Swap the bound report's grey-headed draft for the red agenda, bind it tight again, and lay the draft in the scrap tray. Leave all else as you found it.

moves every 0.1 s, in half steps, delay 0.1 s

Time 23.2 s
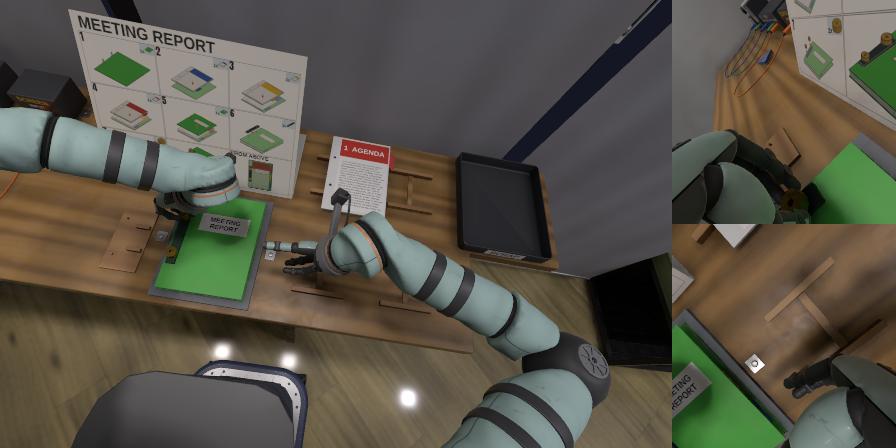C564 R492639300407534513534594496081t513490603i518589604m503590605e584601252 L441657327500600500600500500013t512474604i519448605m503447604e403577307

L497496496502398500500
L497496496500398500500
L497496496500398498500e475552496
L497498496500398498500
L497498496500398500500
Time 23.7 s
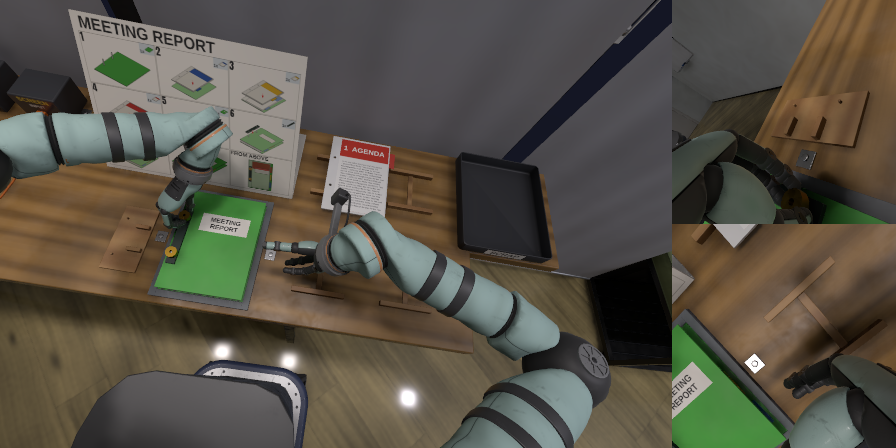C564 R492639300407534513534594496081t513490603i518589604m503590605e584601252 L441657327500600500546500589013t514474604i519447605m503448604e398592306

L499496496500396500500
L499496496502396500500
L499498496502398500500e434572466
L499498496500396500500
L499496496500396498500
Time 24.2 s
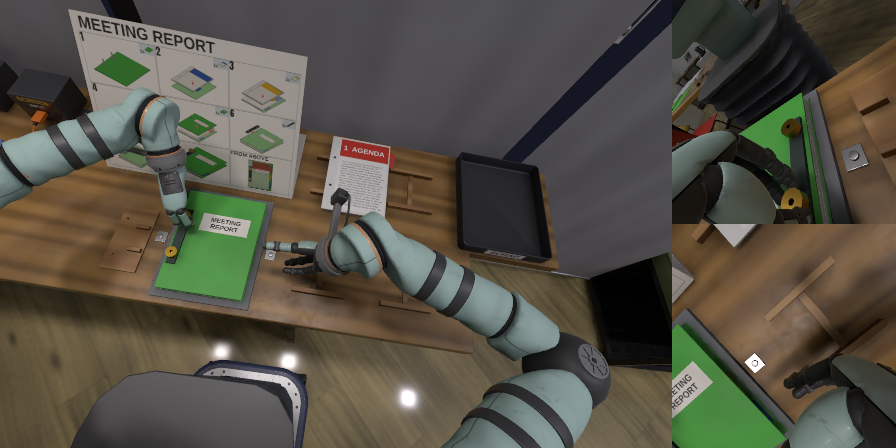C564 R492639300407534513534594496081t513490603i518589604m503590605e584601252 L441657327500600501460499591013t514474604i519448605m503448604e384605300

L501496496500396498500
L502498498500396500500e457576436
L502498498500396500500
L502496498500396500500
L502498498500396500500
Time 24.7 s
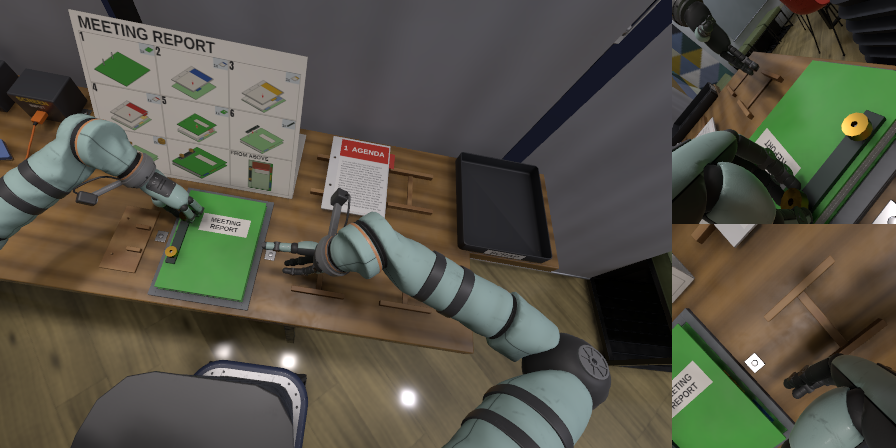C564 R492639300407534513534594496081t513490603i518589604m503590605e584601252 L441657327499600500400499505013t514473604i519448605m503448604e368629280

L502498498502404498500e499554445
L502496498502440498500
hold
hold
Lt502484494i498514495m501503499
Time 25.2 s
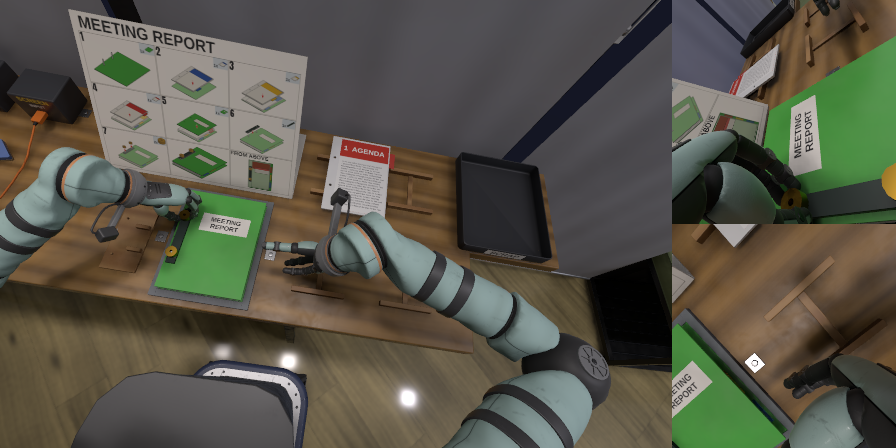C564 R492639300407534513534594496081t513490603i518589604m503590605e584601252 L441657327500600501409500459013t513474604i519448605m503448604e368636272

L500496498t501488496i498510496
L500496498500502500500t500496499i499504499m500501500
L500496498500504500500t500501500i501500500m499500500
L500498498500504500500t500501500i501499500m500499500
L500498498500512500500t500501500i501498500m500498500
L500498498500548500500t500502500i500498500m500497500
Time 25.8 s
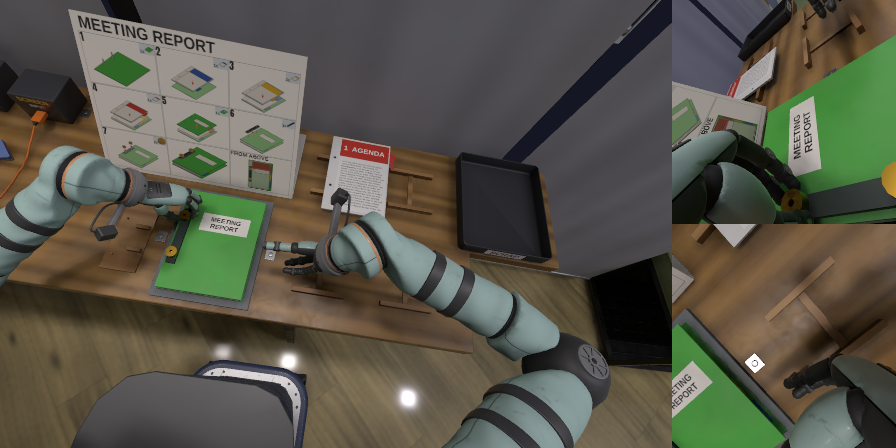C564 R492639300407534513534594496081t513490603i518589604m503590605e584601252 L441657327500600500407500463017t513476604i519446605m503447605e368635273

L498498498500584502500t500503500i500496500m500495500
L498496498500600500500t500503500i500497500
L498496500500604500500i499497500m500498500
L500496500500604500500t500502500e544432570
L500496498500604500500m501500501
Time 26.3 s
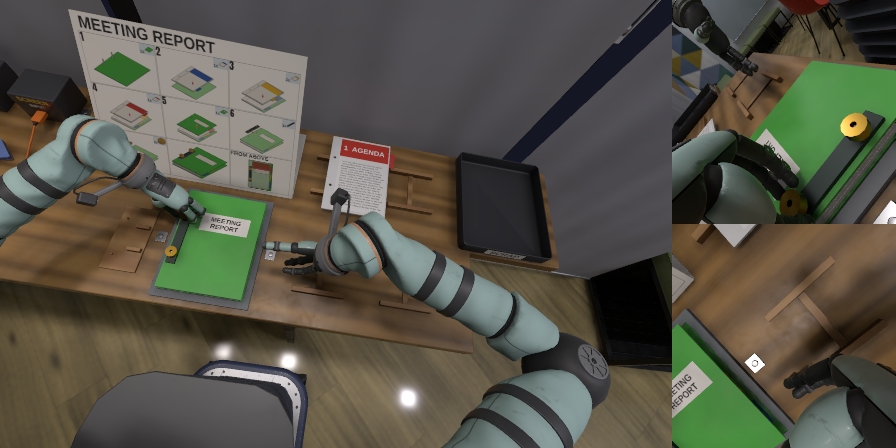C564 R491639300407534513534594496081t513490603i518589604m503590605e584601252 L441657327500600501410499544025t513479604i519442605m503442605e372619290

L500496498500604500500m501499501
L498494498500604500500
L500494500502604500500
L500496500502606500500
L500498498502606502500
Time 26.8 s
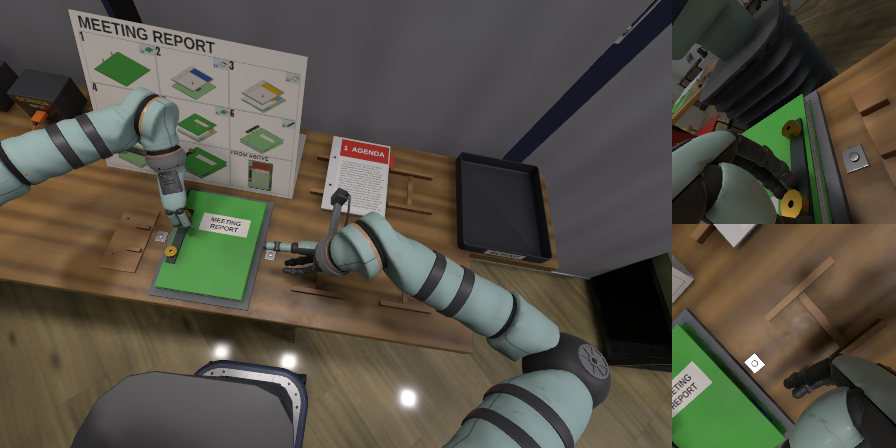C564 R492639300407534513534594496081t513490603i518589604m503590605e584601252 L441657327500600500479500598026t513480604i518441606m504441606e386602302

L500498498502604502500
L500496498500604500500e557454511
L500496498500604500500
L499498496500604502500
L499498496500606502500
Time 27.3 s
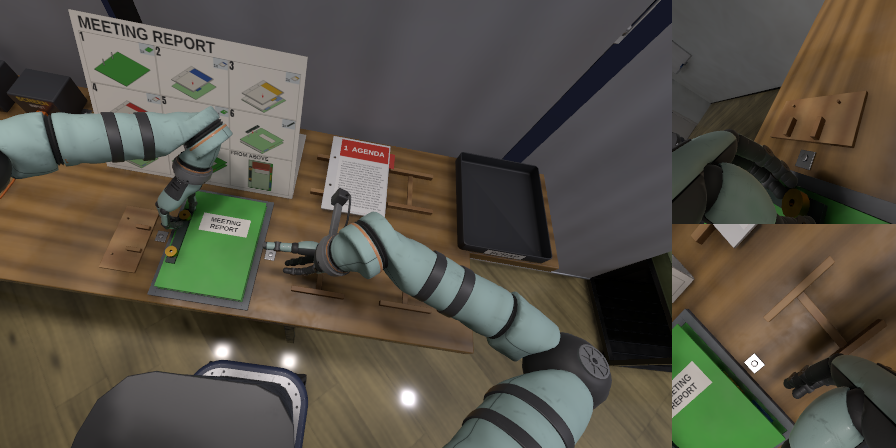C564 R492639300407534513534594496081t513490603i518589604m503590605e584601252 L441657327500600500578500563026t513480604i518441606m504441606e403584307

L500498498500604500500
L500498498500602500500e496470501
L498496498500602500500
L498496498500604500500
L500496498500602500500
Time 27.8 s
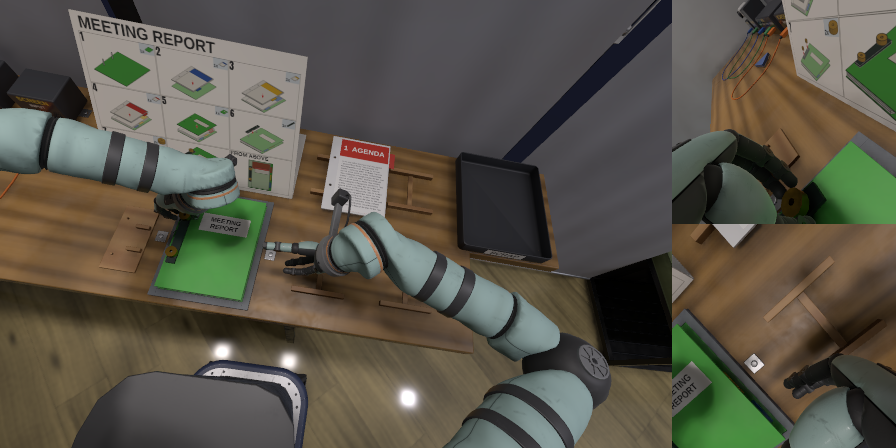C564 R492639300407534513534594496081t513490603i518589604m503590605e584601252 L441657327500600500594500467026t513480604i518441606m504441606e401574306

L499498496500602500500
L499498496500602500500e442480491
L498498498500594500500
L498498498500558498500
hold
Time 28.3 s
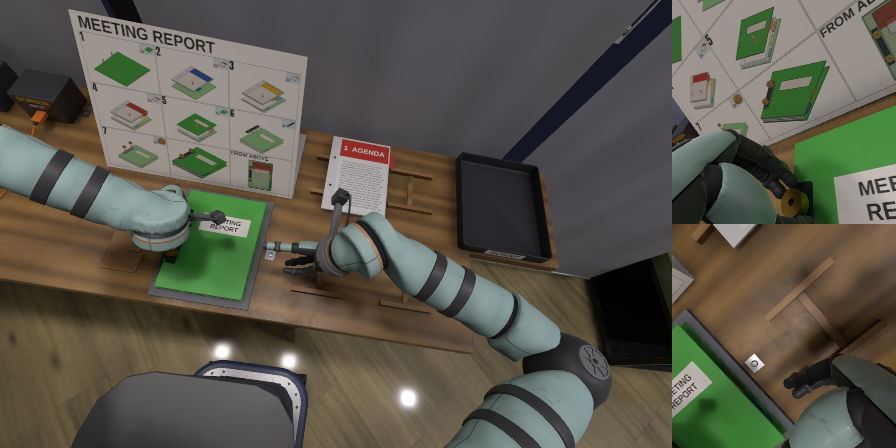C564 R492639300407534513534594496081t513490603i518589604m503590605e584601252 L441657327499600501530501405026t513480604i518441606m504441606e389568304

hold
L500496498500498500500
Lt500498500i500503500m500503500
L498496500500496500500t500495500i500506500m500506500
L498496502500494500500
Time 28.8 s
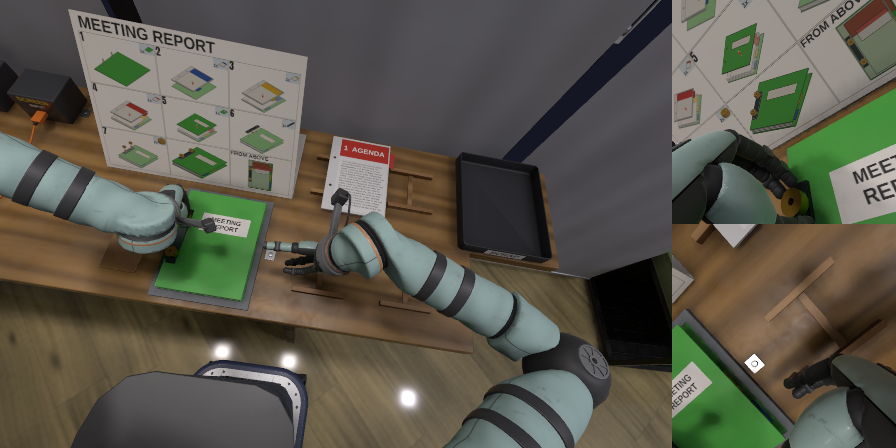C564 R492639300407534513534594496081t513490603i518589604m503590605e584601252 L441657327500600500527500404026t513480604i518442606m504442606e388568304

L500496500500494500500t500496500i500506500m500506500
L500498498500494500500t500499500
L500498498500496500500t500494498i499505498m500502498
L500498498500490500500t501487496i499508497m500504498
L500498498500452500500t502482494i499511496m500506497
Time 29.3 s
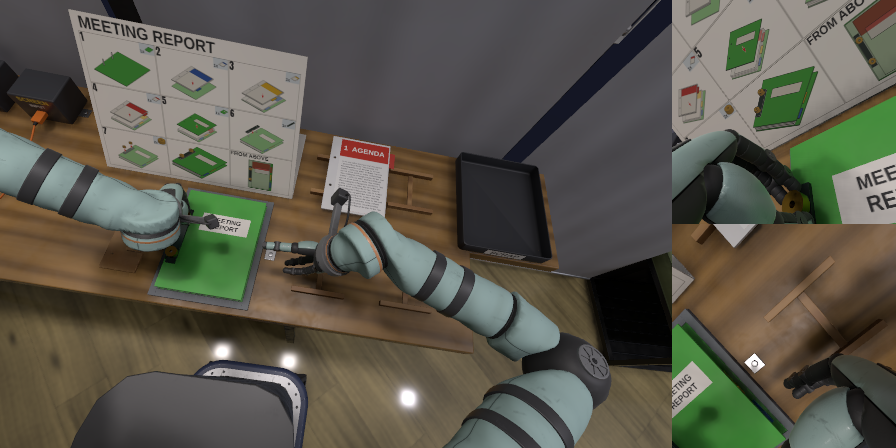C564 R492639300407534513534594496081t513490603i518589604m503590605e584601252 L441656327500600500532500405016t513476604i518448606m504447606e389568304

L498496498500414500500t502486496i499509497m500505498
L500496498500400500500t501488496i500507497
L500496498500396500500t502486496i499509497
L498496498500396500500t502485495m500506498
L498496498502396500500t503484494i499511496m500506497e527542504
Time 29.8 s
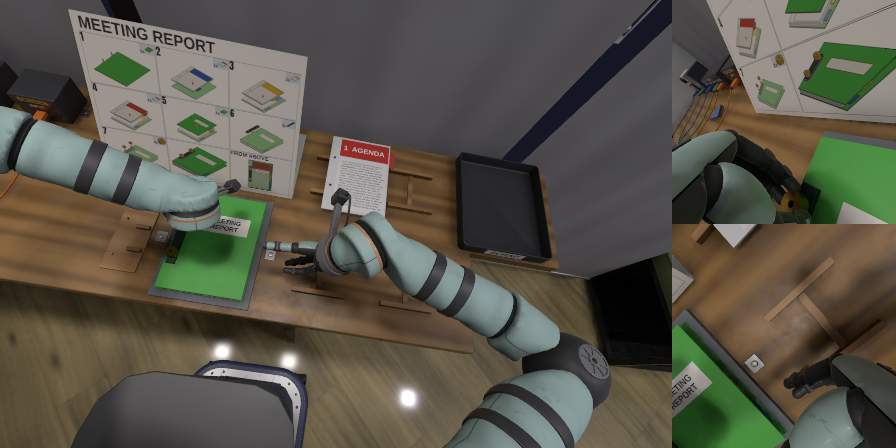C564 R492639300407534513534594496081t513490603i518589604m503590605e584601252 L441657327500600500588500452014t512474604i518448605m503447605e401573306

L498496498502396500500
L498496498500398500500t502485495
L499496496500398500500
L499496496500398500500
L499496496500398500500
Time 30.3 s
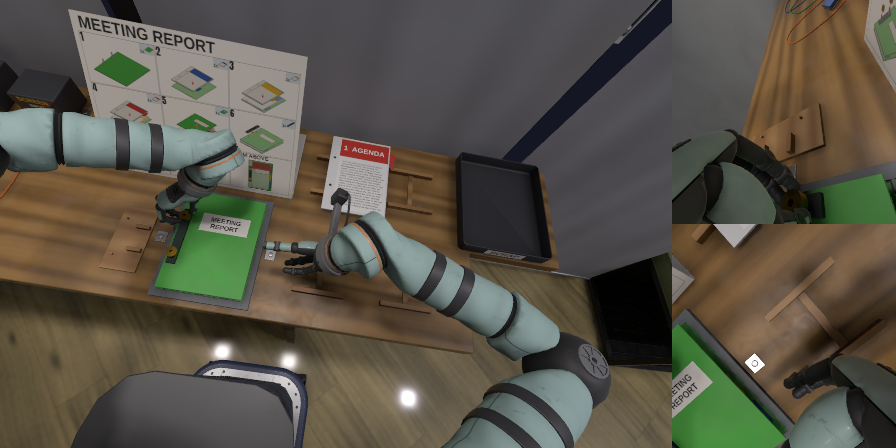C564 R492639300407534513534594496081t513490603i518589604m503590605e584601252 L441657327500600500582500557013t513474604i518448605m503447605e403585307

L499496496500398500500e465554494
L499496496502398498500
L500498498502398498500
L500498498500398500500
L501498496500396500500
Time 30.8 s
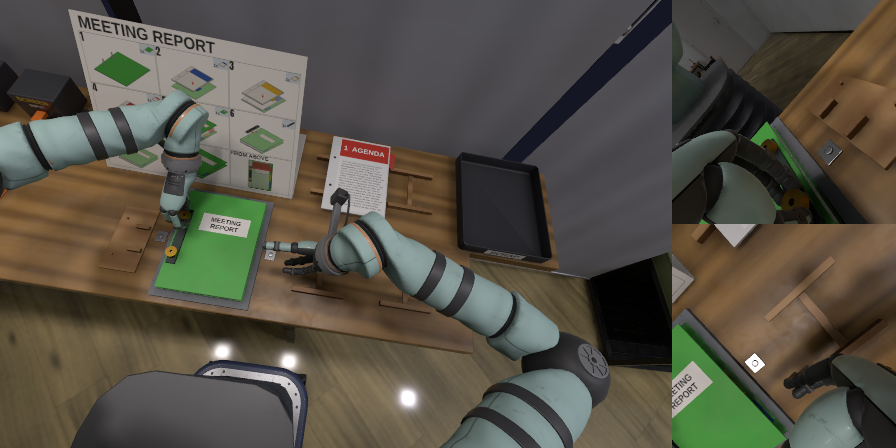C564 R491639300407534513534594496081t513490603i518589604m503590605e584601252 L441656327500600500507500600013t514474604i518448605m503448604e392597304

L502498498502396500500e432576456
L502496498502396500500t500486495i499511496m501504499
L502496498500396500500t499485495i499512496
L502498498500396500500
L502498498500396500500e463570433
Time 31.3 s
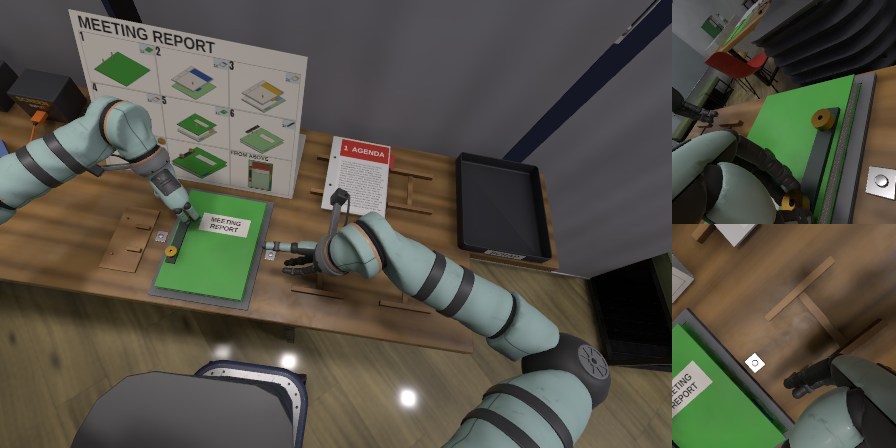C564 R491639300407534513534594496081t513490603i518589604m503590605e584601252 L441656327499600500420499560013t514474604i518448605m503448605e374617292

L502498498500396498500i499511496
L502498500500396498500
L502498500500402500500
L500496500500440500500
Lt502484494m500505498
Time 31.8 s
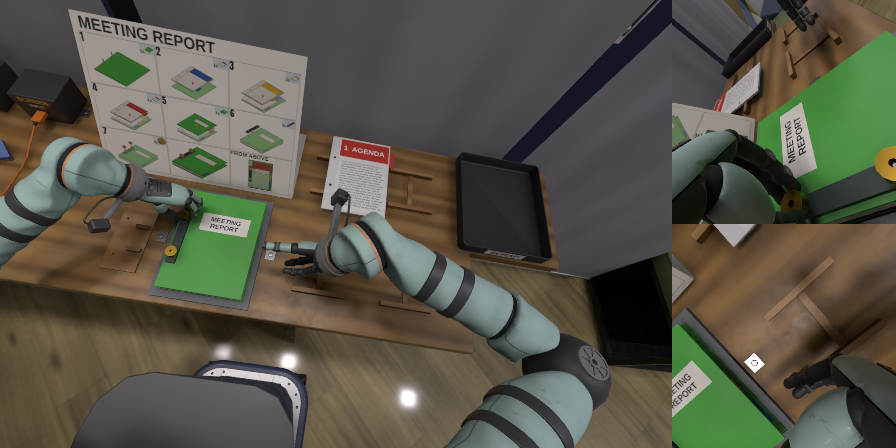C564 R492639300407534513534594496081t513490603i518589604m503590605e584601252 L441656327500600500407500462013t512474604i518449605m503448605e367634274

L500498500500498500500
hold
Lt501488496i499508497m500503498
L500496500500502500500t500496499i500503499m500501499
L500496500500504500500t500501500i500499500m500499500
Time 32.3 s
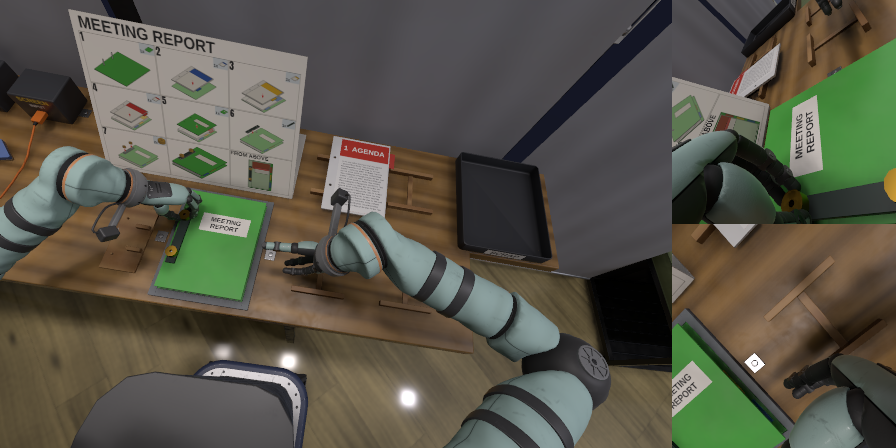C564 R492639300407534513534594496081t513490603i518589604m503590605e584601252 L441656327500600500409500459014t513475604i518448605m503448604e367634273

L500498498500506500500t500501500i500499500m500498500
L500498498498514500500t500501500i500498500m500498500
L500498498498548500500t499502500i500498500m500497500e506480525
L500498498500586502500t499504500i500496500m500496500
L498498498500602500500i500497500
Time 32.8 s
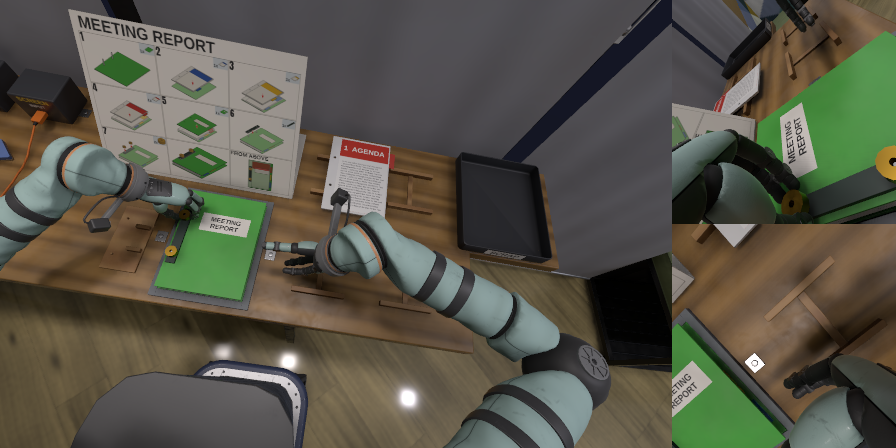C564 R492639300407534513534594496081t513490603i518589604m503590605e584601252 L441657327499600501400499495021t512478604i519445605m503444605e367629279

L498496498498604500500
L500494498500604500500t500500501i499498500m500498500
L500494498500604500500e555432566
L500496498500604500500
L500496500500604500500i500499500
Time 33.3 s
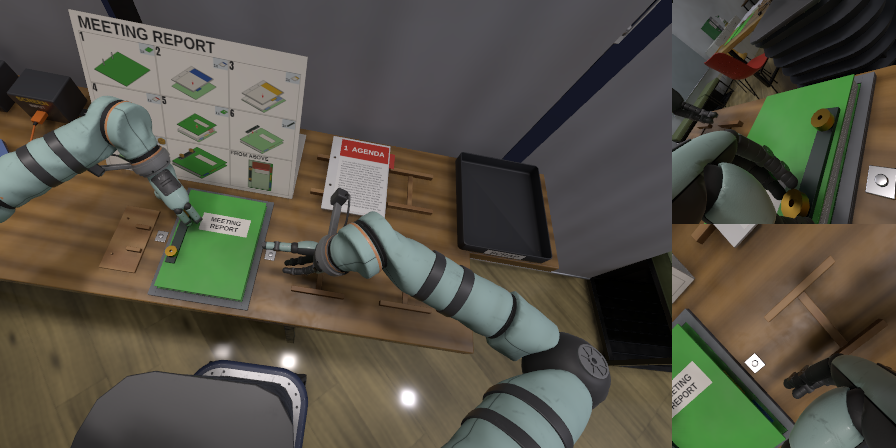C564 R492639300407534513534594496081t513490603i518589604m503590605e584601252 L441657327500600500434500575026t512480605i518442605m503441605e375614293

L500496500500604500500m501500501
L500496498500604500500
L500496498502604500500
L500496498502606500500
L500496498500606500500
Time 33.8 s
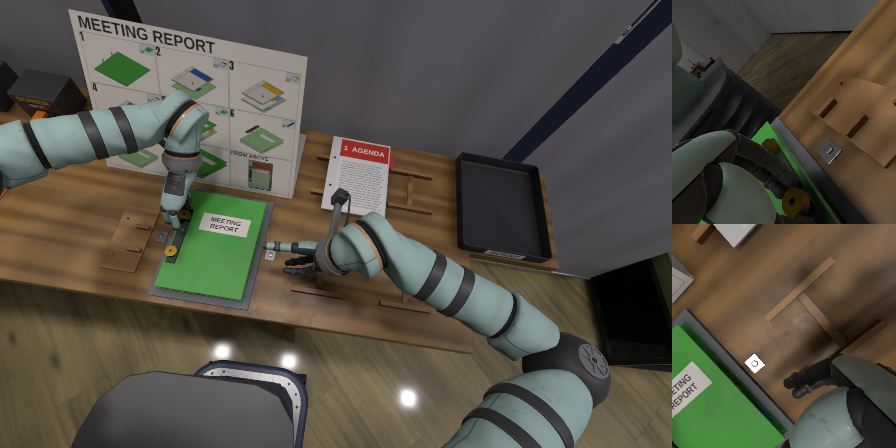C564 R492639300407534513534594496081t513490603i518589604m503590605e584601252 L441657327500600500527500596026t512480605i518441605m504441606e394595305

L500496498500604500500e546458507
L498498498500604500500
L498498498500604500500
L500496498502604500500
L500498498502604500500
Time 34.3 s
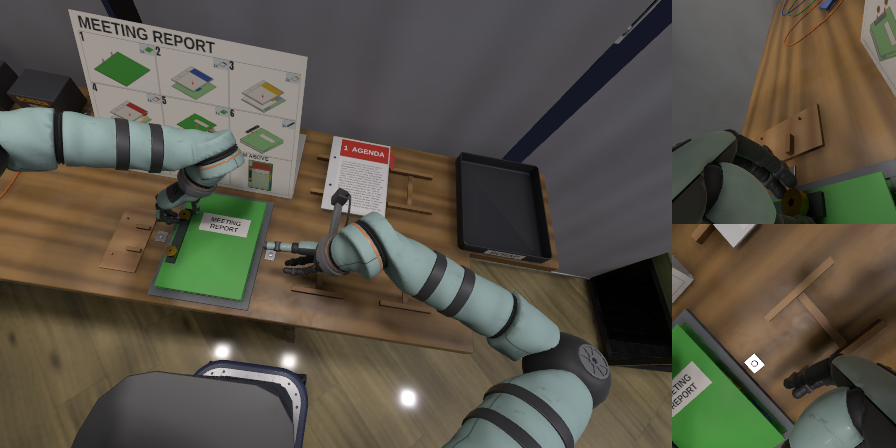C564 R492639300407534513534594496081t513490603i518589604m503590605e584601252 L441656328500600500598500518026t512480605i518441605m504441606e405579307

L499498496500602500500e486470498
L499498496500602500500
L498496498500604500500
L498498498500604500500
L500498498500602500500e446480493
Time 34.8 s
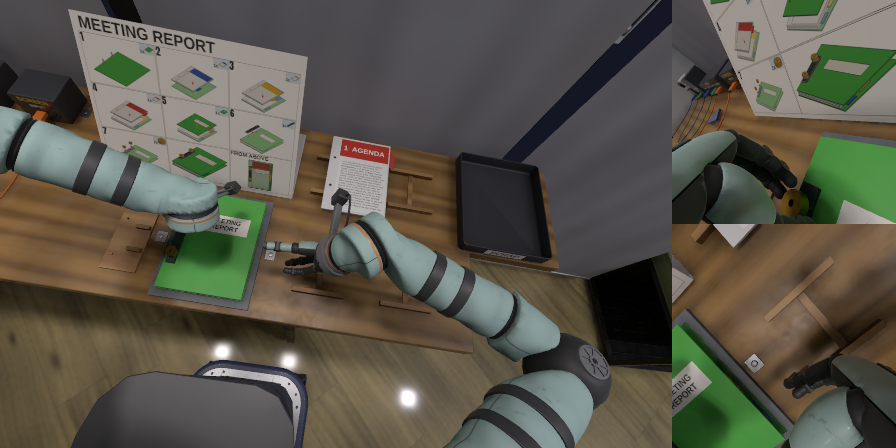C564 R492639300407534513534594496081t513490603i518589604m503590605e584601252 L441657327500600500567500426026t512480605i518441605m504441606e397570306

L499496496500594500500
L497496496500556500500
L498496498500518498500
hold
hold
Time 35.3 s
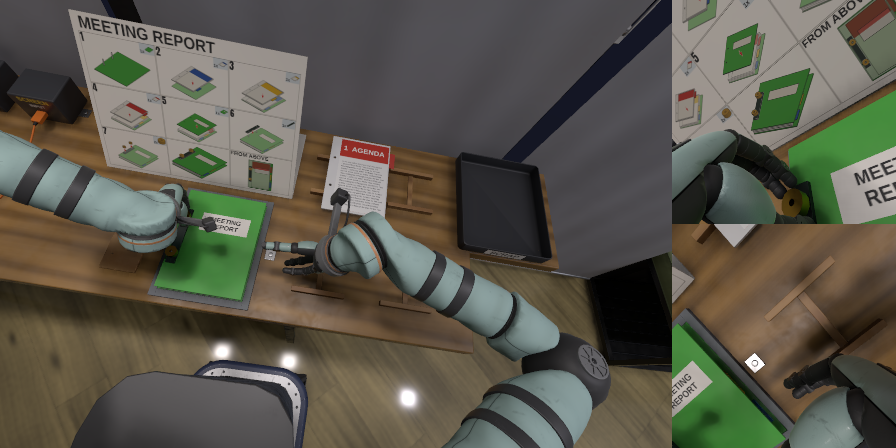C564 R492639300407534513534594496081t513490603i518589604m503590605e584601252 L441656327500600500527500404026t512480605i518441605m504441606e389567304

hold
hold
L498498498500498500500t501493500i500505500m500506500
L498500498500496500500
L500498498500496500500i500505500m500506499
L500498498500496500500t500499499i500505500m500505499
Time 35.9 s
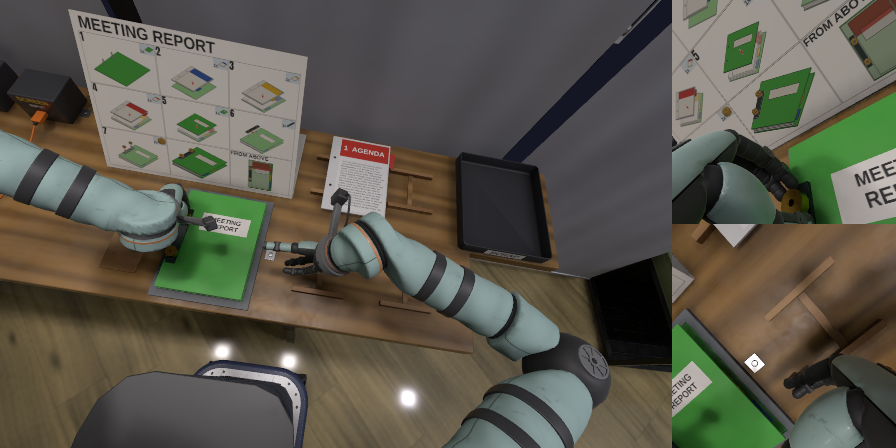C564 R492639300407534513534594496081t513490603i518589604m503590605e584601252 L441657327500600500529500404018t513476605i518445605m504445606e389568304

L500498498500496500500t500495498i500502499m500502499
L500498498500488500500t501487496i499505498m500504498
L498496498500452500500t502480493i499509496m500506497
L498496500500416500500t503480493i499510496m500507497
L500496500502400500500
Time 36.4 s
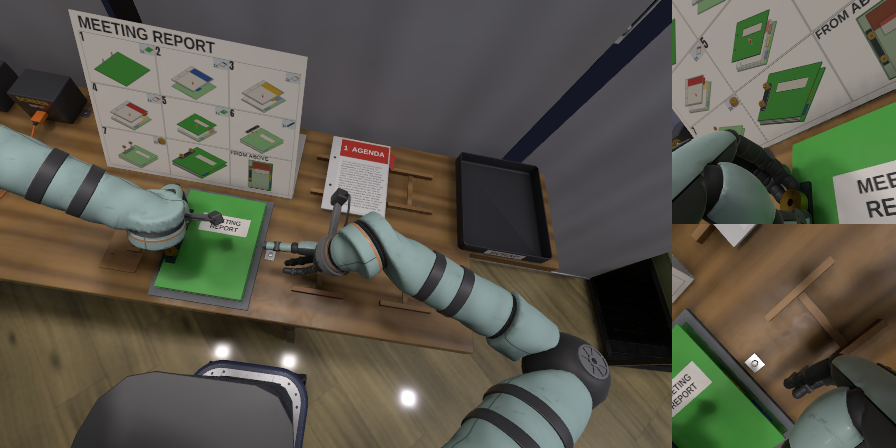C564 R492639300407534513534594496081t513490603i518589604m503590605e584601252 L441657327500600500554500416014t512473604i518447605m504446605e395570306

L500496498502396500500
L498496498500396500500e535536504
L498496498500396500500t502482494m500508497
L498496498500396500500
L498496498500398500500
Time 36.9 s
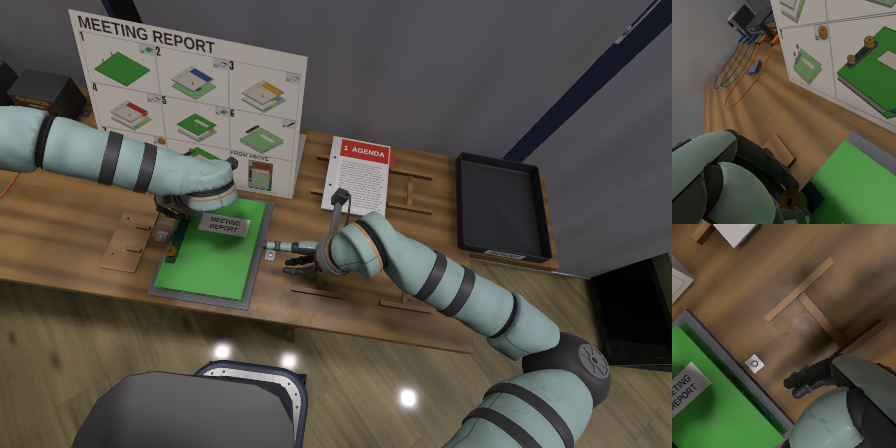C564 R492639300407534513534594496081t513490603i518589604m503590605e584601252 L441657327500600500600500500013t513473604i518447604m503446605e405579307

L497496496500398500500e500546500
L497496496500398500500
L497498496500398500500
L497496496502398500500
L499496496502398500500
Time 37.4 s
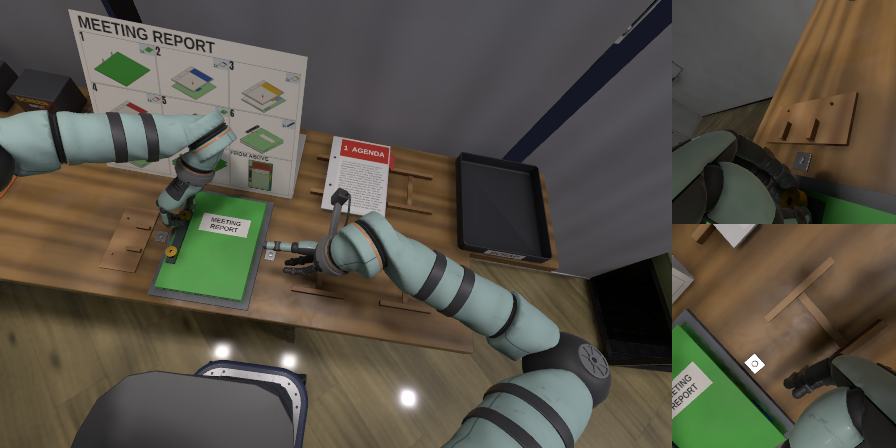C564 R492639300407534513534594496081t513490603i518589604m503590605e584601252 L441657327500600500562500578013t513473604i518447605m503447605e402588306

L499498496500396500500t500488496i500507498m501505498
L499498496500396500500e435568476
L499498496500398500500t500486495i499509498m501506498
L499496496500398500500t500486496i499508498m500505498
L501496496502396500500t500484495i499509497m500506498
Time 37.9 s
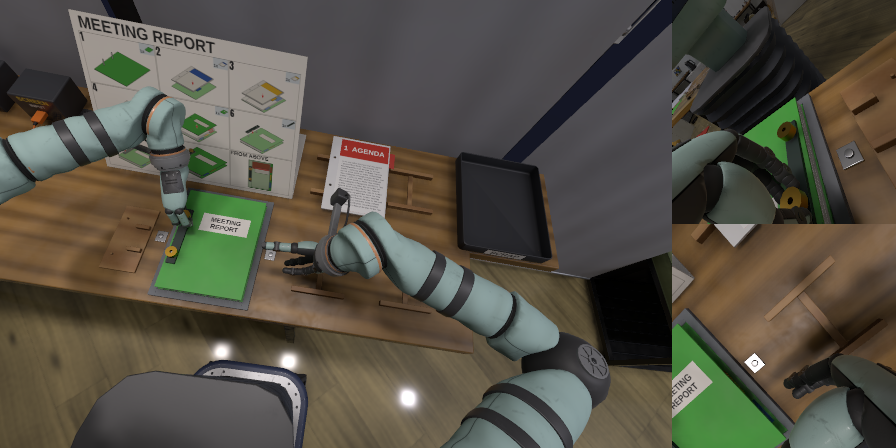C564 R491639300407534513534594496081t513490603i518589604m503590605e584601252 L441657327500600500468500595014t513473604i518447605m503447605e385605301

L502498498502396500500t501482494i499510497e444576440
L502498498500396498500t501481493i499511496
L504498497500396498500
L504498499500396500500m501506497
L504498499500396500500e486560439
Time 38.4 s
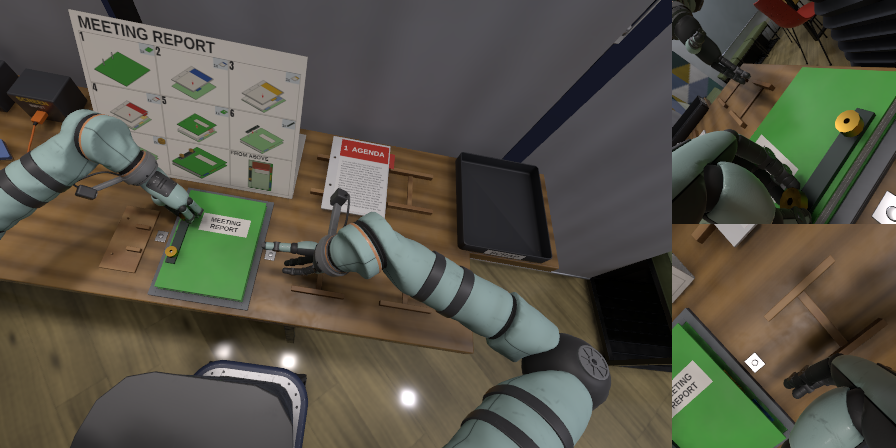C564 R491639300407534513534594496081t513490603i518589604m503590605e584601252 L441657327500600500403500525013t512473604i518448605m503447605e369624284

L504498499500402498500
L502496500500440498500
L502496500500480500500
hold
hold
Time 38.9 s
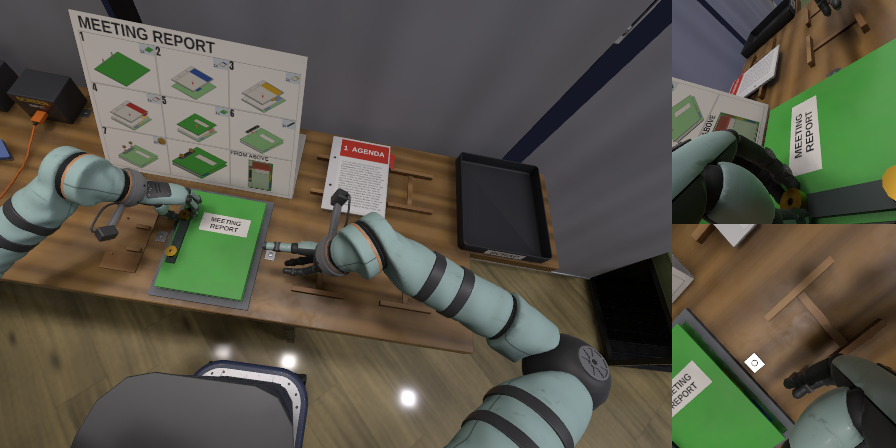C564 R492639300407534513534594496081t513490603i518589604m503590605e584601252 L441657327500600500409500459013t512473604i519448605m504447605e367634273

L502496500500504500500t501486495i499507497m500505498
L502498500500506500500t500495499i500503500m500502500
L502498500500506502500t500501500i500499500m500499500
L502496500500512502500t500501500i500499500
L502498498500548502500t500501500i500498500m500498500
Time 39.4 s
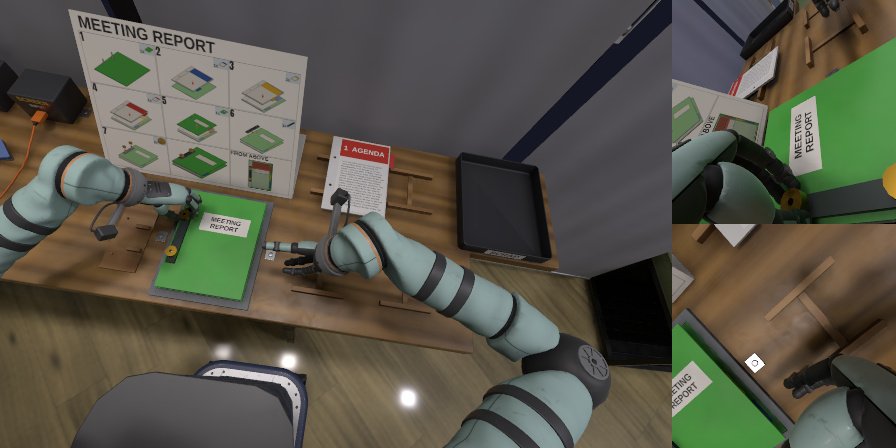C564 R491639300407534513534594496081t513490603i518589604m503590605e584601252 L441657327500600500408500461015t512475605i519447605m503447605e367634274

L500500498500586502500t500501500i500497500m500497500
L498498500500604500500t499503500i500496500m500496500
L500496500498606500500t499503499i500498500e533438568
L500494498498606500500t499504499
L500494498500604500500t500502500i499499500
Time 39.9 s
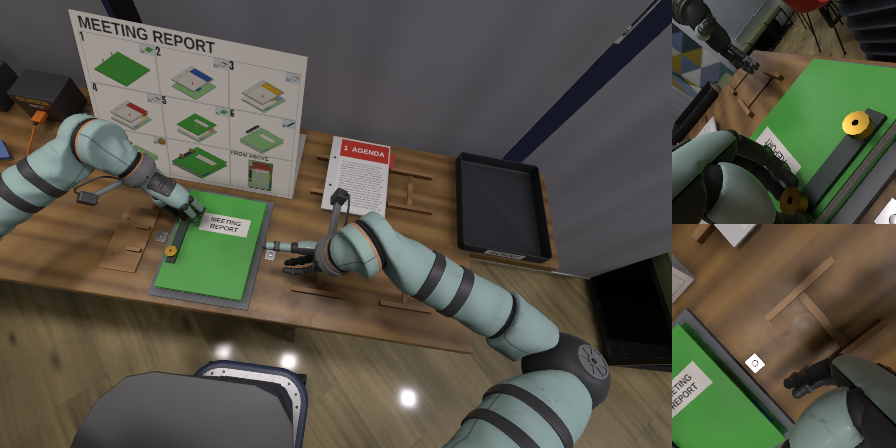C564 R491639300407534513534594496081t513490603i518589604m503590605e584601252 L441657327499600500410499544023t512479604i519443605m503442605e372618290

L500496498500604500500m500499500
L500496498500604500500
L500494500500604500500i500499500
L500494500500604500500
L500496498502606500500
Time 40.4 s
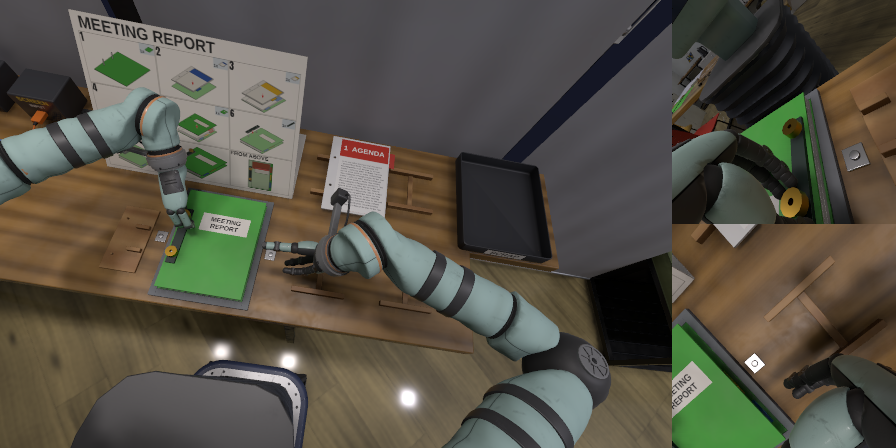C564 R492639300407534513534594496081t513490603i518589604m503590605e584601252 L441657327500600500488500599026t512480605i518442605m503441605e391598304

L500496498502606500500
L500496498500604502500
L500498498500604502500e548460506
L500498498500604500500
L500498498500604500500
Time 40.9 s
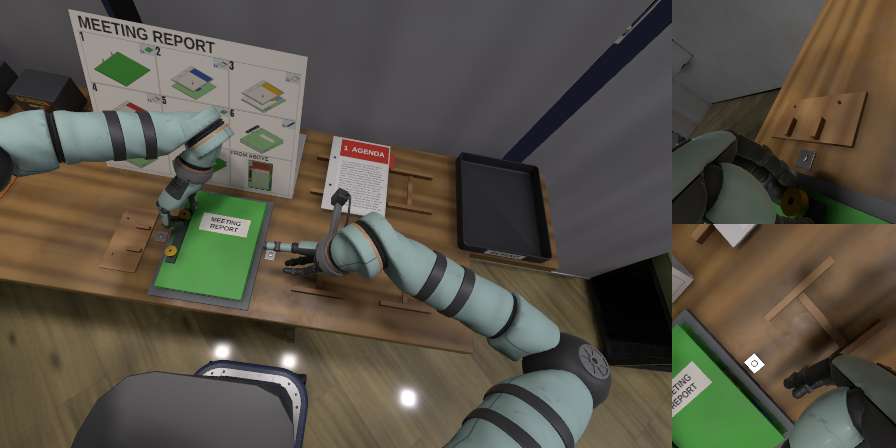C564 R492639300407534513534594496081t513490603i518589604m503590605e584601252 L441657327500600500571500571026t512480605i518442605m503441605e403587307

L498496498500604500500
L497496496500604500500
L499498496500602500500e484470499
L500498498500602500500
L500498498500602500500
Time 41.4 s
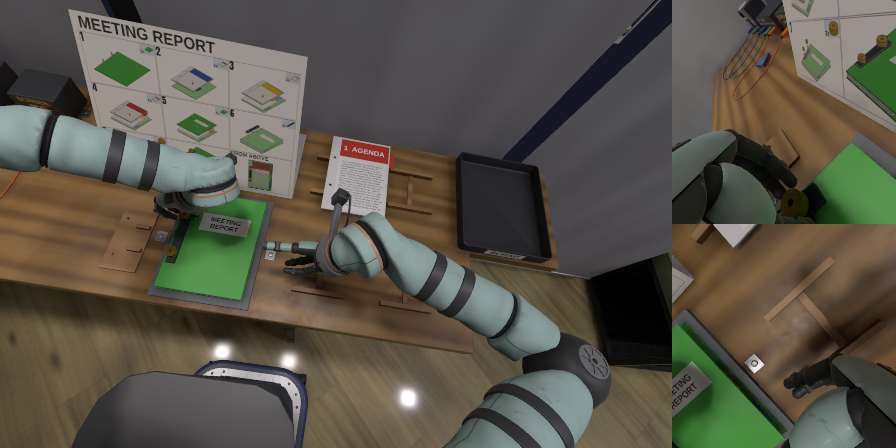C564 R492639300407534513534594496081t513490603i518589604m503590605e584601252 L441657327499600500595501468027t512480605i518441605m503441605e402574306

L500496498500602500500
L500496498500602498500
L497496496500596498500e435486488
L497498496500558500500
L498498498500518500500
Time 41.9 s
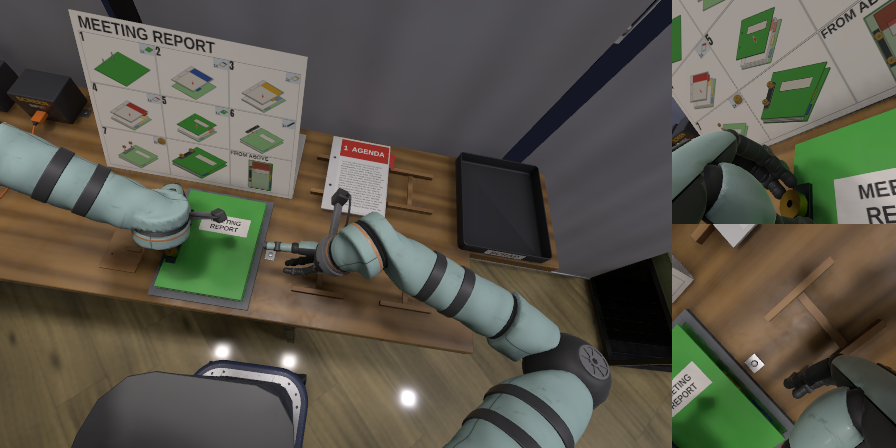C564 R492639300407534513534594496081t513490603i518589604m503590605e584601252 L442656327500600500535500407027t512480605i518441605m503441605e391567305

hold
hold
L500498498
hold
Lt501494499i500504500m500505500
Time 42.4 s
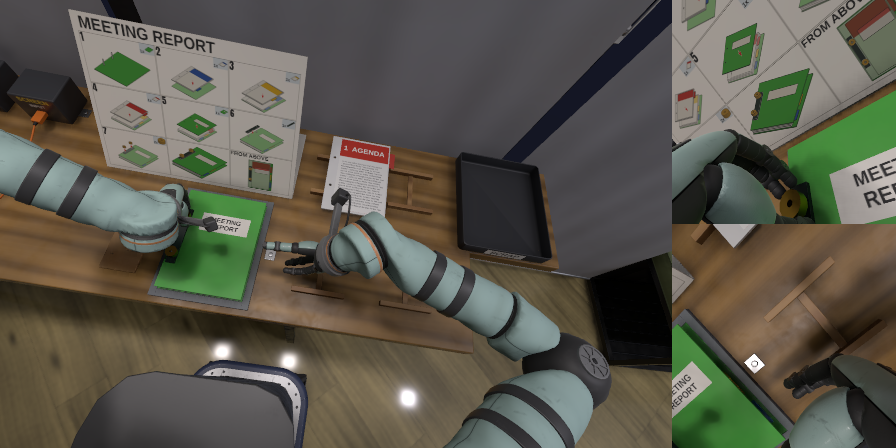C564 R492639300407534513534594496081t513490603i518589604m503590605e584601252 L442657327499600500528500404027t512480605i518441605m503441605e389567304

L498496498500498498500t501494499i500509500
L498496498500496498500t500494500i500503500m500505500
L500496498500496500500i500504500m500505500
L500498498500496500500t500500499i499501500m500501500
L498498498500494500500t501494498i499506499m500502499
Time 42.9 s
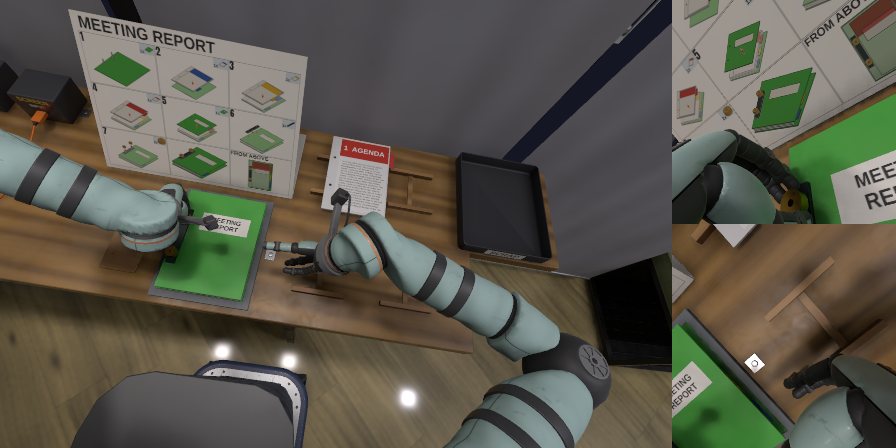C564 R492639300407534513534594496081t513490603i518589604m503590605e584601252 L442656327500600500531500405017t512476605i518447605m503446606e389567304

L498498498500472500500t502489496i499508497m500503498
L498498498500432500500
L500496498500406500500t501488497i500508498m500504499
L500496498500398500500t501487497i500509498m501505499
L500496498500396500500t502486496i499510497m501506498
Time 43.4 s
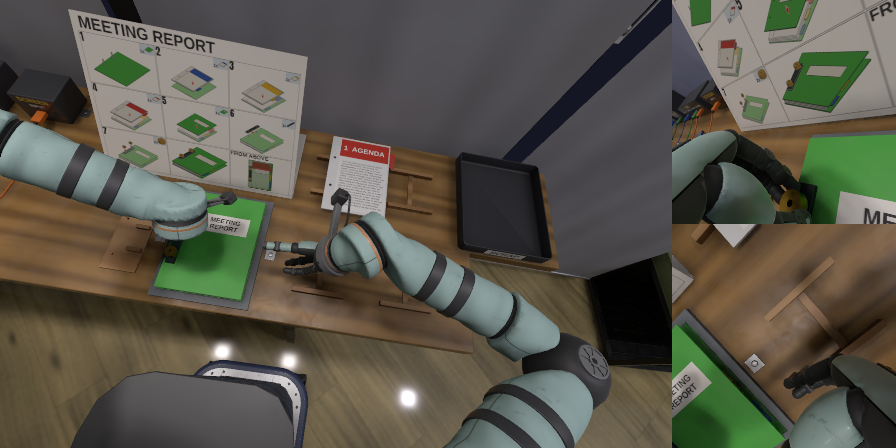C564 R492639300407534513534594496081t513490603i518589604m503590605e584601252 L441656327500600500582500443014t512474604i518448605m503446605e399571306

L498498498500396500500t503484495i499511496e531540505
L498498498500396500500t503484494m500507497
L498498498500396500500i499511496
L500498498500398500500
L499496496500398500500
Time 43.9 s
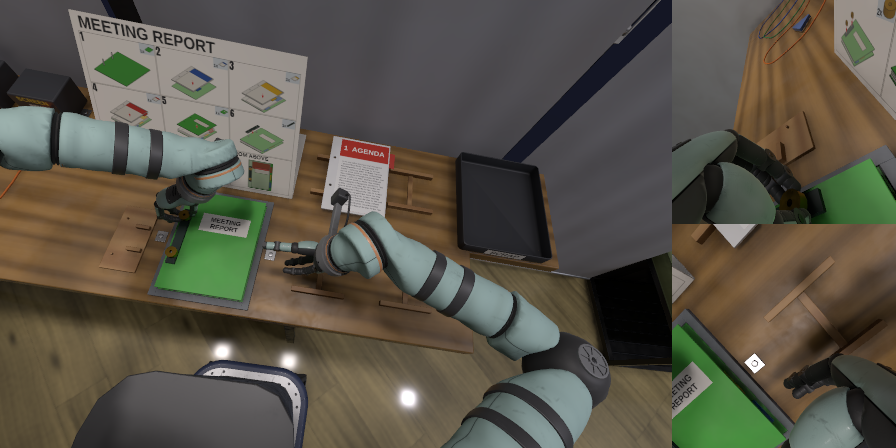C564 R492639300407534513534594496081t513490603i518589604m503590605e584601252 L441656327500600500595500530013t513473604i518448605m503447605e405580307

L497496496500398500500e481550497
L497498496500398498500
L499498496500396498500
L499498496500398500500
L499498496500398500500
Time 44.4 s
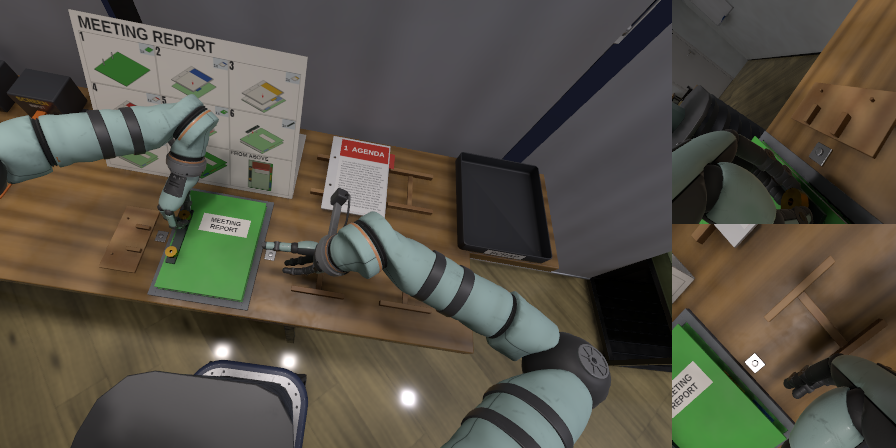C564 R491639300407534513534594496081t513490603i518589604m503590605e584601252 L441656327500600499527500596013t514473604i518448605m503447605e397592306

L501498496500396500500
L502498498500396500500t499484495e431572463
L502498498500398500500
L502498498500396500500
L502498498502396500500
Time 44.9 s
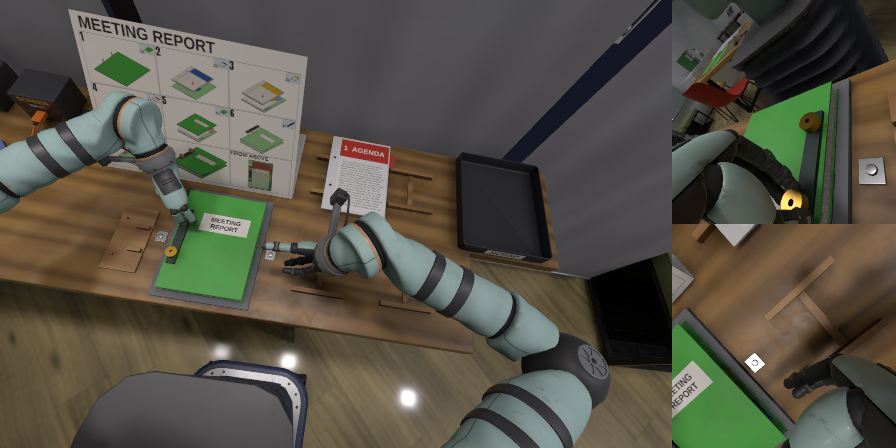C564 R491639300407534513534594496081t513490603i518589604m503590605e584601252 L441656327500600499434501575013t514474604i518448605m503448605e379610297

L502498500502396500500e455570434
L502498500500396500500
L502498500500396500500
L502498500500396500500e491558443
L502498500500420498500
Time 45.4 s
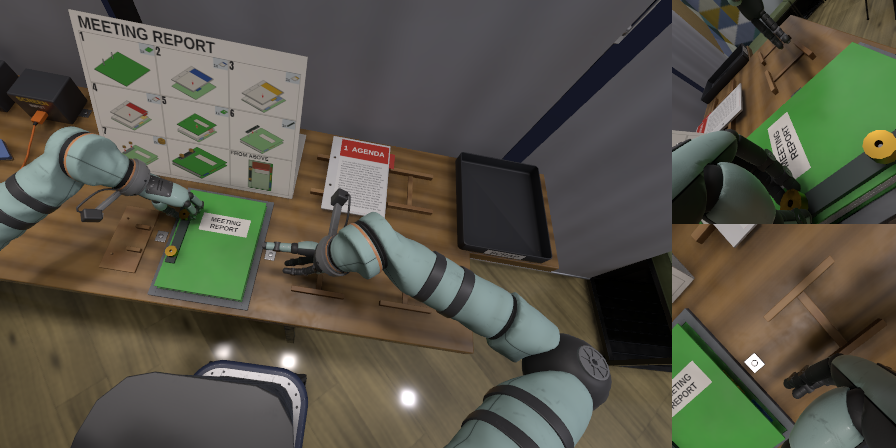C564 R492639300407534513534594496081t513490603i518589604m503590605e584601252 L441656327499600500401499485013t513474604i518449605m503448605e366628280

L500498500500462498500
hold
hold
L500498500500502500500t500487496i500508497m500504499
L500498500500504500500t500496499i500503499m500501500
L500498498500506500500t500501500i500499500m500499500
